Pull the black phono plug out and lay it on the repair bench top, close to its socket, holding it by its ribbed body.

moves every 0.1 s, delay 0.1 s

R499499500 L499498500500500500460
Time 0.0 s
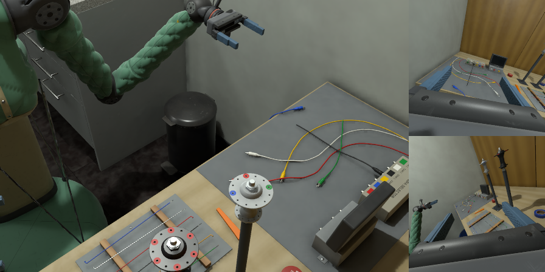C545 R415655352596507527526517405110e261723350 L537670526570507429429496430110e411755575

L503500496501500501460
L510502489502500502460
L519505480504501503460
L526506473506501505460
L531508468507501506463
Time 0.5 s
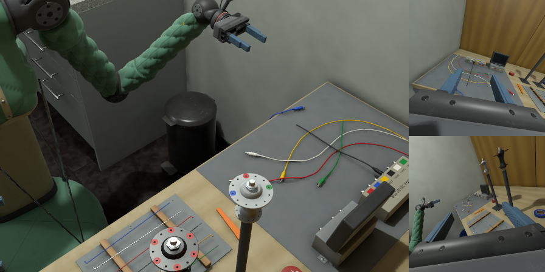C545 R415655352596507527526517405110e261723350 L545672518569515429429496430043e420752576

R498498501 L534509464508501507500
L536509462509501507500
L536509462509501507500
L536510462508501507500
L536510462508501507500e550479492
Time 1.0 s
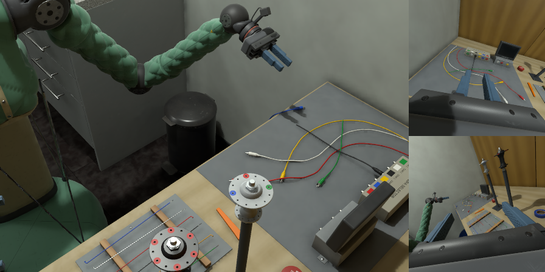C545 R415655352596507527526517405110e260723349 L563678499565532431428498431028e440744577

L536510462509501507500e550476491
L536510462509501507500e550473490
L535511462509501507500e549472488
L535512462509502507500e548471485
L535513463509502507500e546471483
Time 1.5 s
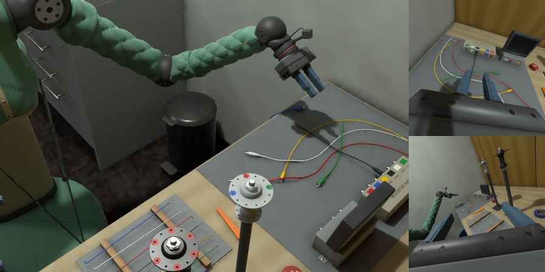C545 R415655352596507527526517405110e260723350 L585686476556553437426499433028e471729571

L536513462509501507500e546470478
L534515463508501507500e542472474
L534516464508501507500e539474469
L534519463508501506500e536476463
L533521463508501506500e532479458
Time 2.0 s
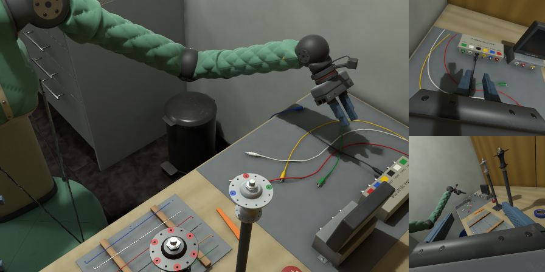C545 R415655352596507527526517405110e260723350 L605696456547569446424500434028e492714557

L528522468506501505500e525485459
L522520475504501504500e517491464
L514516482503500502500
L507510489
L502504494500500500500
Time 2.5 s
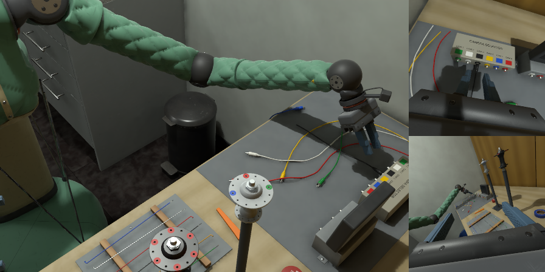C545 R415655352596507527526517405110e260723350 L616706444542576451424500435028e500709544

R499499501 L500501498
hold
R499499500 L499498500
hold
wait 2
L498496501
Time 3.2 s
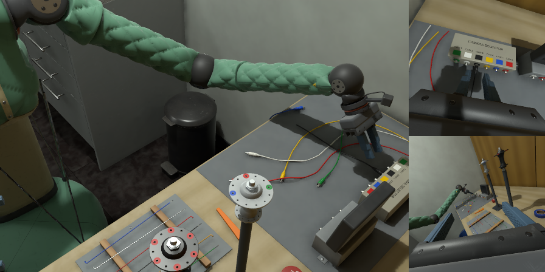C545 R415655352596507527526517405110e260723350 L616708443542576451424500435028e500709542

L498495502
hold
hold
L499499499
L502504496
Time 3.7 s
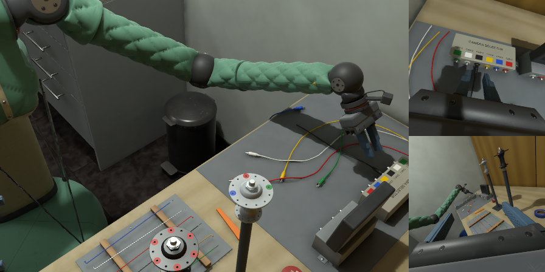C545 R415655352596507527526517405110e260723350 L616707443542576451424500435028e500709543

L505510493501500500500
L507514490501499500500
L508516490
L506515492
L505512494e500504484
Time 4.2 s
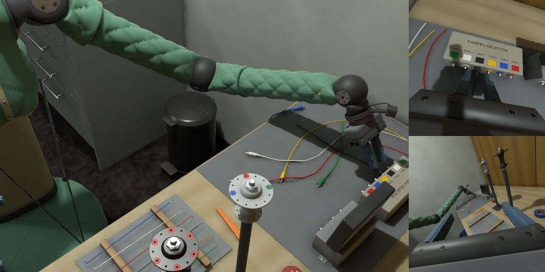C545 R415655352596507527526517405110e260723350 L620715439542577452424500435028e501710538

L503507496
L501503497
L500500499
hold
hold
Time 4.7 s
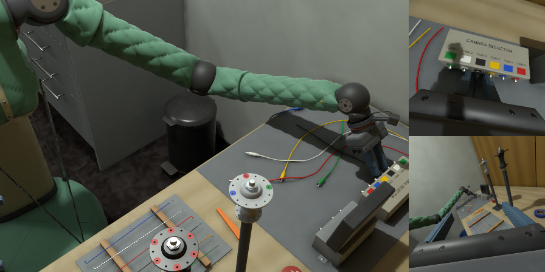C545 R415655352596507527526517405110e260723350 L622718437542577452424500435028e500711535

hold
hold
L498498500500500500472
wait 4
L498497502
L497497503
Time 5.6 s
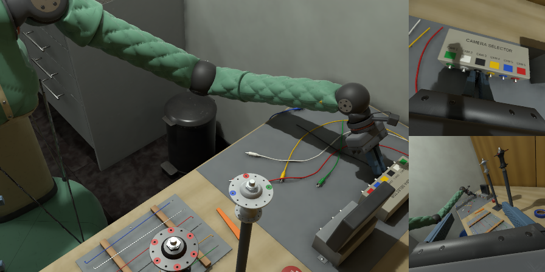C545 R415655352596507527526517405110e260723350 L622718437542577452424500435009e500711535

L495497506
L492497508
L490497511
L487497513
L487497514
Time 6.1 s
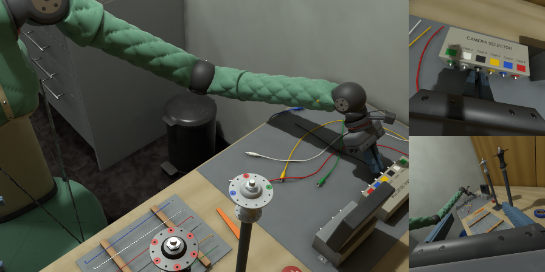C545 R415655352596507527526517405110e260723350 L619718440542577452424500435010e499712540

L492497509
L496500503
L498499500
hold
hold
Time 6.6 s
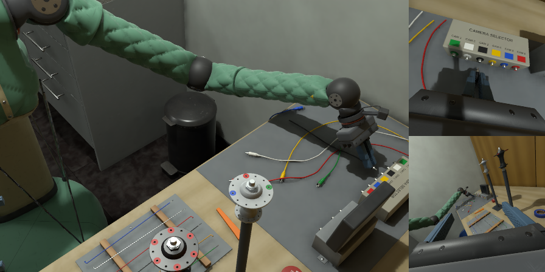C545 R415655352596507527526517405110e260723350 L617718442542577452424500435009e498712543

hold
L496498504
L493500507
L492504509e494507503
L492506509
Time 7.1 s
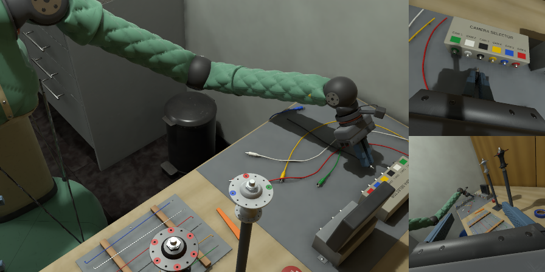C545 R415655352596507527526517405110e260723350 L615719445542577452424500435009e497713545

L494507505
L497506502
L498504501
L498502501
hold
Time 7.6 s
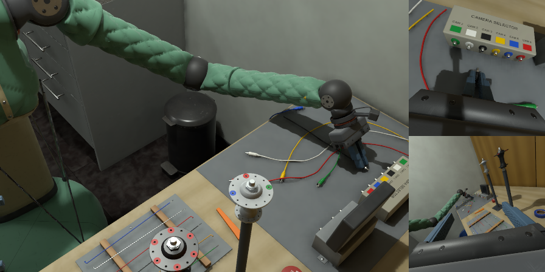C545 R415655352596507527526517405110e260723350 L613723446542577452424500435009e494715547

hold
hold
hold
L499498500
L499498499
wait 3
L499498501500500500535
hold
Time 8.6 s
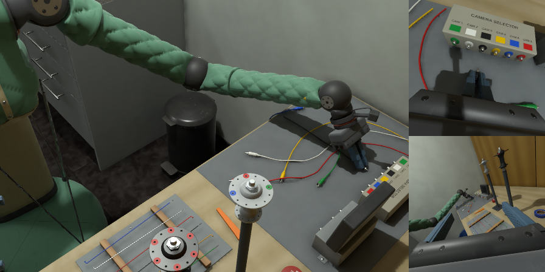C545 R415655352596507527526517405110e260723350 L613723446542577452424500435009e494716547

hold
hold
hold
hold
L498494500
L498487500
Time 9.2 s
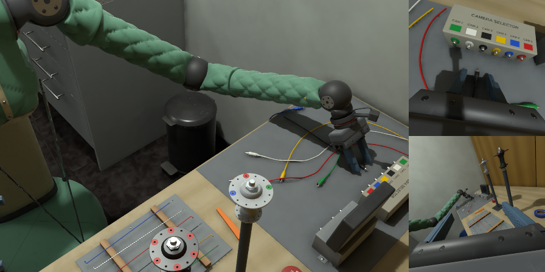C545 R415655352596507527526517405110e260723350 L613723446542577452424500435044e494716547

L497478502
L496469504e506493498
L493462508e506491501
L489456511e506489507
L486457514e505489510
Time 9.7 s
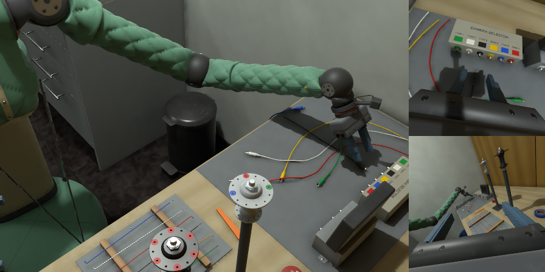C545 R415655352596507527526517405110e260723350 L611709449542577452425500434044e497711550

L485463515
L487471514
L490480510500500500500
L493487506
L497493503
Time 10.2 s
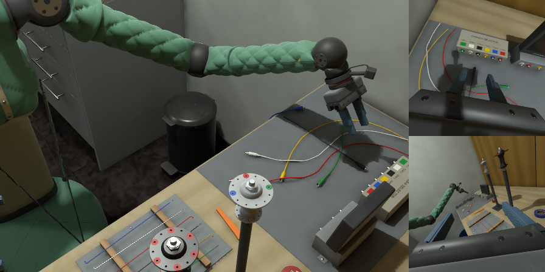C545 R415655352596507527526517405110e260723350 L605694455542577452425500434044e497707557

hold
hold
hold
L498498500
hold
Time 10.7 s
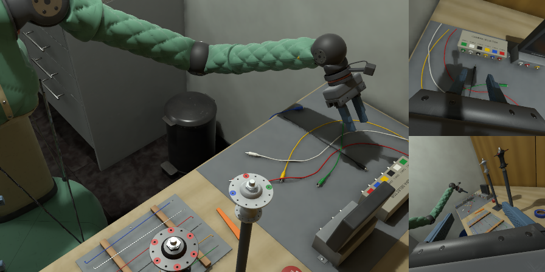C545 R415655352596507527526517405110e260723350 L605693456542577452425500434044e498707557

hold
hold
hold
hold
hold
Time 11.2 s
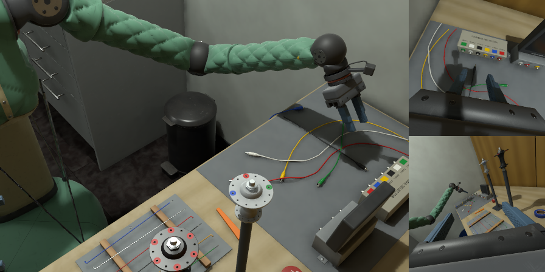C545 R415655352596507527526517405110e260723350 L605693456542577452424500434044e497707557

done
